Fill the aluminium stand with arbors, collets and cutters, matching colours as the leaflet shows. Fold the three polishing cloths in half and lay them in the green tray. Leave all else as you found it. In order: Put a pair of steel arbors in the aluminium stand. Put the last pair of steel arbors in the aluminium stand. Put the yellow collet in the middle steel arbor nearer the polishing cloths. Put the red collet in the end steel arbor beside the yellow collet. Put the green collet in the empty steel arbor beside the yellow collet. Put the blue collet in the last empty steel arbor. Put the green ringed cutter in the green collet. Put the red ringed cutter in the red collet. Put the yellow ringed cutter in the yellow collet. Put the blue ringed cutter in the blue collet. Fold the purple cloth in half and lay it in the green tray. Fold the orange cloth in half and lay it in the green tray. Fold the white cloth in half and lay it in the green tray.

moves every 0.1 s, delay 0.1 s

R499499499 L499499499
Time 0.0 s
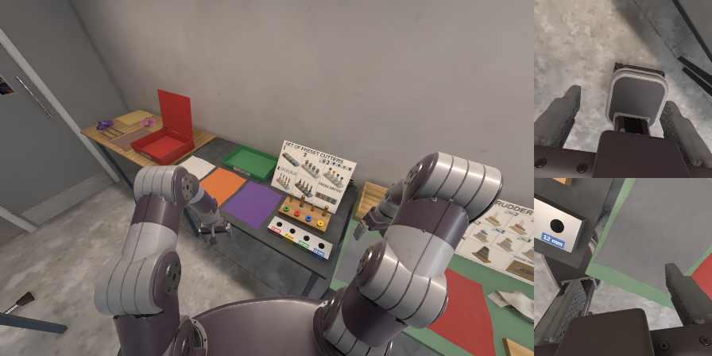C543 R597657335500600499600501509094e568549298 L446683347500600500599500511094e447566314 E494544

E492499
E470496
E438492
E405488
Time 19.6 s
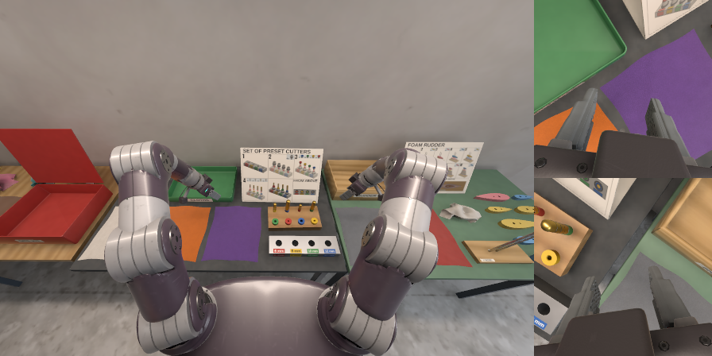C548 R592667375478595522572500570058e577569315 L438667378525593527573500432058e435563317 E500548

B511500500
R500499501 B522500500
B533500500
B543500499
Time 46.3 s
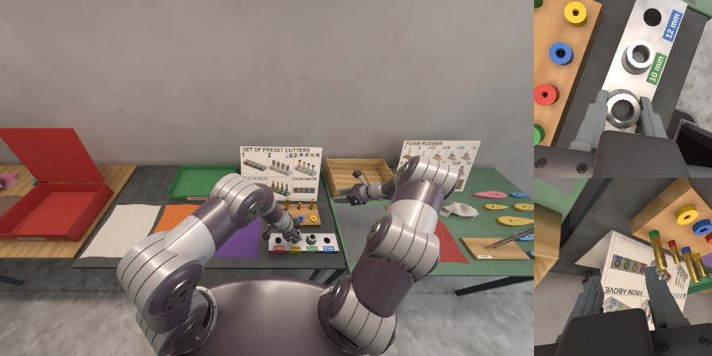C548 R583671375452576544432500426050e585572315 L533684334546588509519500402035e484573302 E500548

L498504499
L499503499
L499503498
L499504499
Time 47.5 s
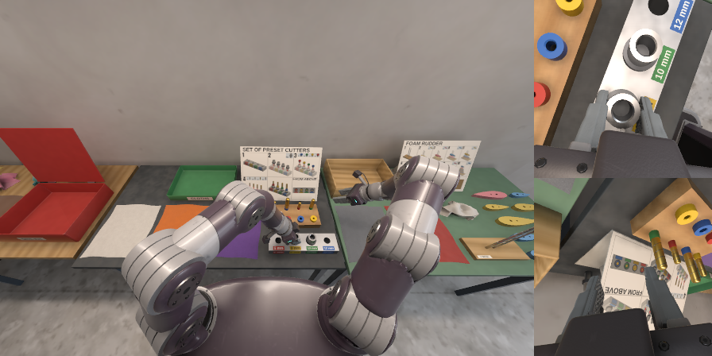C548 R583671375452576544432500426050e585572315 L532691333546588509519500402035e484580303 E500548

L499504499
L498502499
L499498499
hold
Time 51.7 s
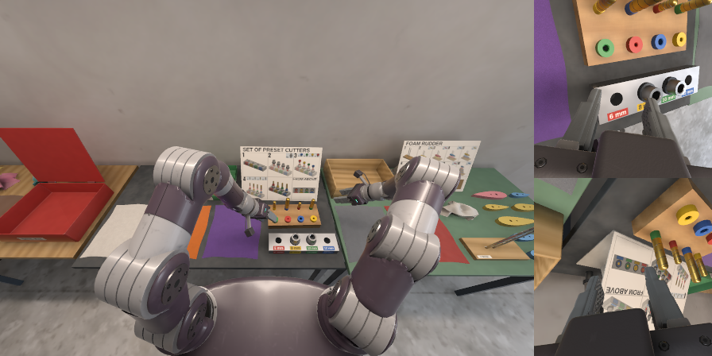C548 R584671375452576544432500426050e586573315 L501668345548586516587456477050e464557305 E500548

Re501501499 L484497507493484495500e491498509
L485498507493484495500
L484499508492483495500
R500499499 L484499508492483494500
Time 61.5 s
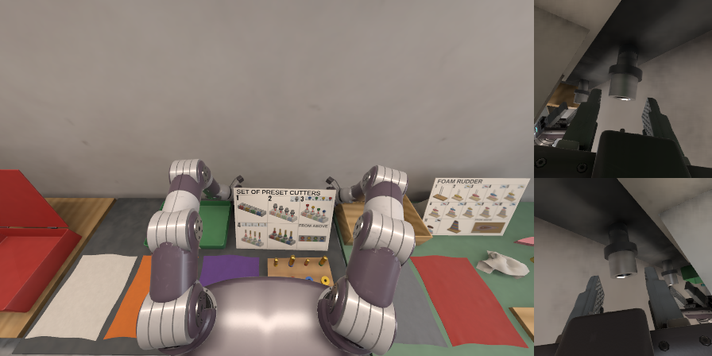C548 R557689383435567536452500412050e578592327 L485688386572563528464500593050e445591336 E500548

R496502501 L504502501
R496503501 L503503501
R496503501 L503503500
R496503501 L504503500
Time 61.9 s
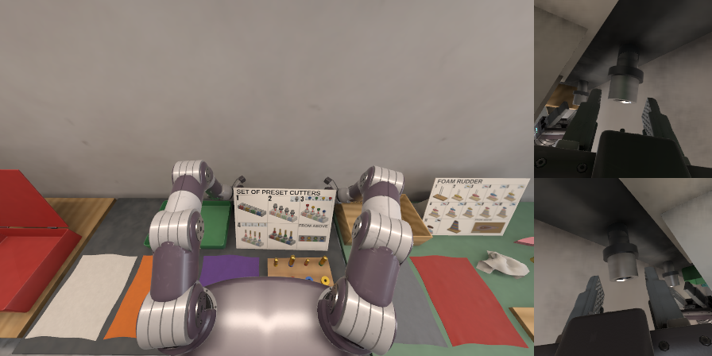C548 R555690384435567536452500412050e577593328 L487689387572563528464500593050e446593336 E500548

R496502501 L504502501
R496502501 L504502501
R496503501 L504502501
R496503501 L504503500
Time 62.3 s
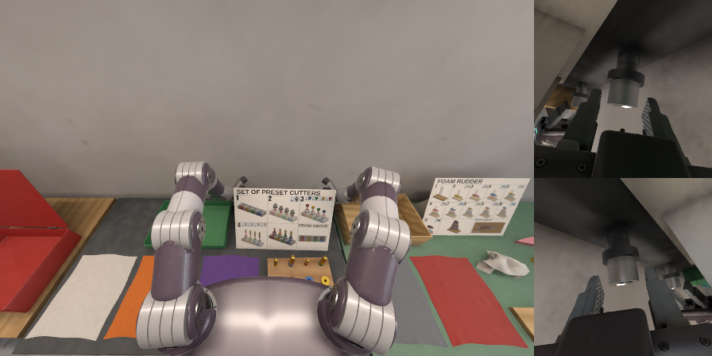C548 R554692385435567536452500412050e576595329 L488690388572563528464500593050e447594337 E500548

R496502502 L503503500
R496502501 L503503501
R496503501 L504502501
R496503501 L504502500
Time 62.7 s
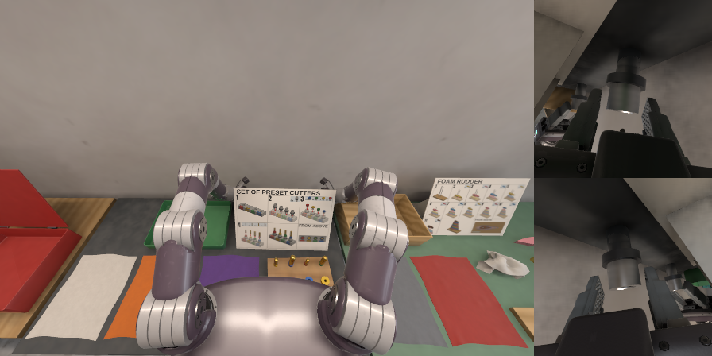C548 R552693386435567536452500412050e575596330 L490692388572563528464500593050e448596337 E500548

R497501500 L502501500499501499500
hold
L499499499500500500500
hold
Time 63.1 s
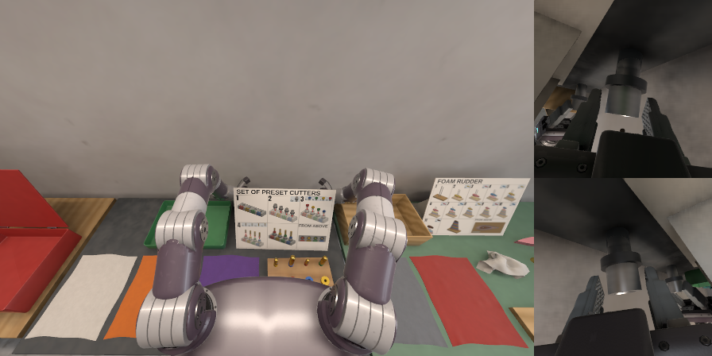C548 R551694386435567536452500412050e575597330 L491693389573563527465501594050e449598338 E500548

hold
R500499499500500500460 L500499499500500500460
R499499499500500500460 L500499499500500500460
R499499499500500500460 L500499499500500500462
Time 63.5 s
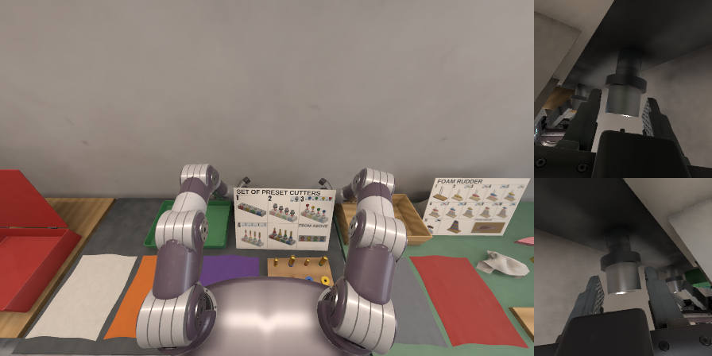C548 R551694386435567536452500412048e575597330 L491693389573563527464501593038e449598338 E500548

R500499500500500500490
R500499500500500500490
R500499500501500500490
hold
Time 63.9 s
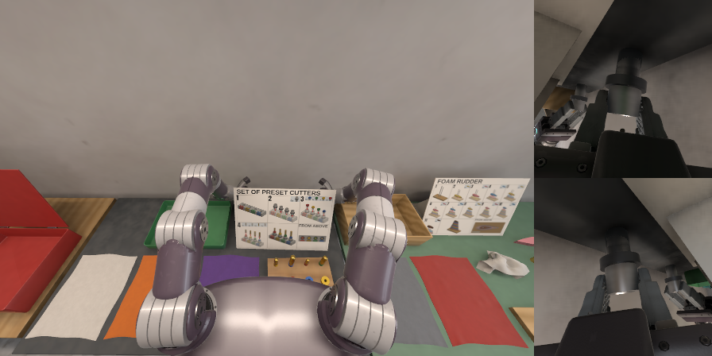C548 R551694386435567535452499412036e575597330 L491693389573563527464501593035e449598338 E500548

hold
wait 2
R501494499 L497495498
R504490498 L494491497
R509487496500501500500 L489488496
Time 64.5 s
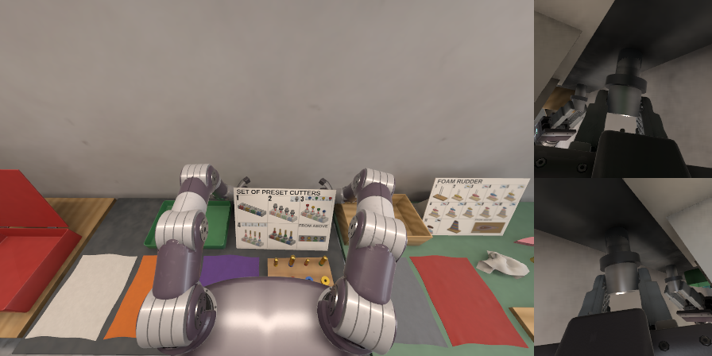C548 R551694386435567536452500412036e575597330 L491693388573563527464501593035e449597337 E500548

R513486494500502500500 L484489494
R515485494 L481490494
R515486494500502500500 L481491494
R515487495 L481492495
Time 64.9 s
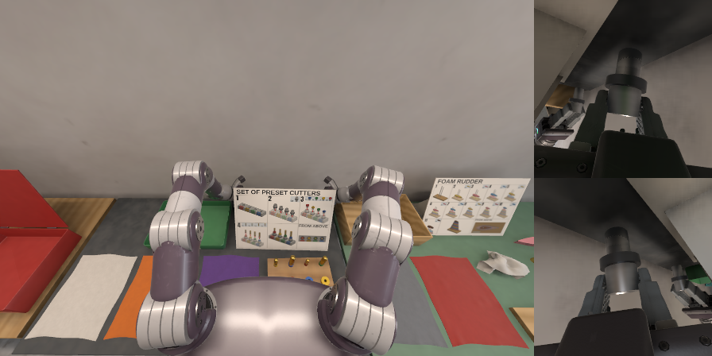C548 R556689384436567537450500413036e577592327 L485689387573563527464501593035e445593336 E500548

R514487495500502500500 L481492495
R514485496500504500500 L481491495501499500500
R514485496500505501500 L481490495501498500500
R514485496501505500500 L482489495500498500500
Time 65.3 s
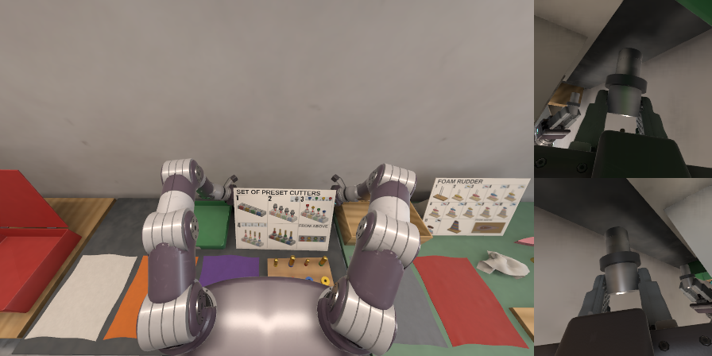C548 R563684382438567539446500416036e580587324 L477686385572563528464500593035e439590334 E500548

R514485495501505500500 L483488496500497500500
R513485496500505500500 L483488496500496499500
R513487495500505500500 L482488495500496499500
R512488495500505500500 L483489495500497500500
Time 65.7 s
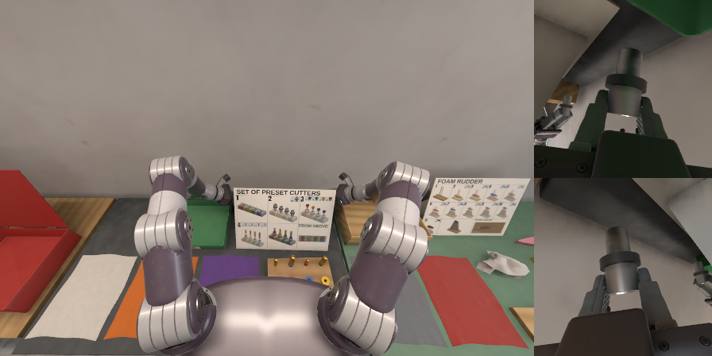C548 R569678381441567545440500420036e583582321 L469681384571563532459500591035e435585332 E500548

R512488495500505500500 L483489495500497500500
R513489495500506500500 L483489494500496500500
R513489494501506500500 L483489493500494500500
R513490493500506501500 L483490492500494500500
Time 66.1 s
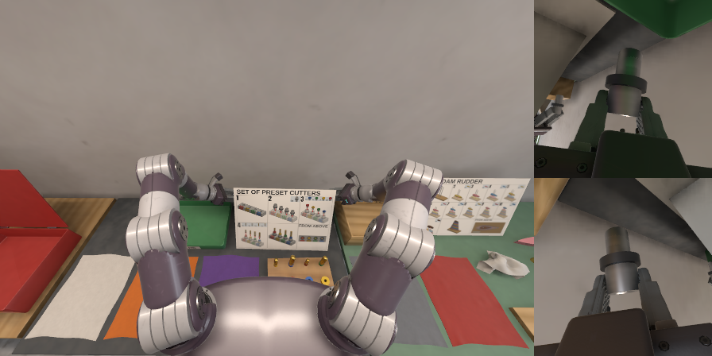C548 R575674380445567549434500425036e584578317 L462677382569563535454501589035e431581329 E500548

R513490494500507501500 L483491492500494499500
R512491495500507500500 L484492492500493499500
R512491495501506500500 L484492492501493500500
R512491494500506500500 L483491491501493500500
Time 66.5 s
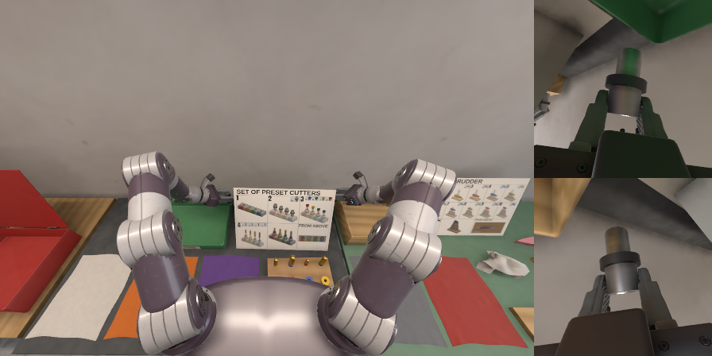C548 R580670378450567555426500432036e586575314 L455674379566563542446501584035e427577325 E500548

R512491494500506500500 L484491491500494500500
R509493495500505500500 L487493493500495500500
R505495496500503500500 L492495495500497500500
R502497498500502500500 L496497497
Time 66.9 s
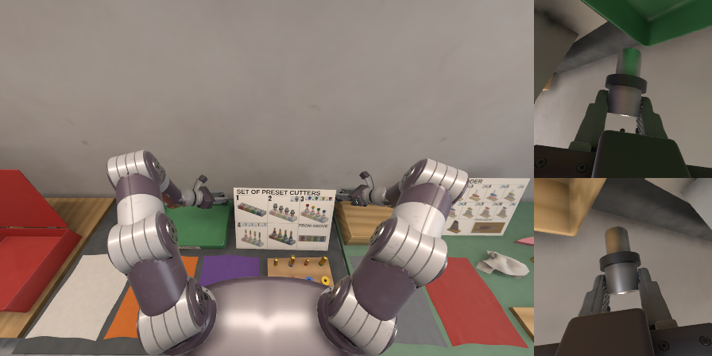C548 R585667376454567559421500439036e587572311 L449671376561563548438500579035e424573322 E500548

hold
hold
R500498498
hold
